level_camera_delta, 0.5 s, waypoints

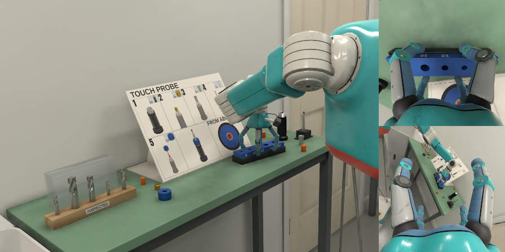R 675 184 1310, -98 17 -6, -4 14 99, 126, tips 0 -73 123, 72 0 123, 0 72 123, -72 0 123. L 209 461 1393, 0 100 1, -21 1 -98, 85, tips 0 49 123, 49 0 123, 0 -49 123, -49 0 123. Base. Camera 493, -1 26 97, 100 6 0

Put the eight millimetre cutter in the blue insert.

L500461499500500500499t500500500i499500500m500500500r500500500 B500500500
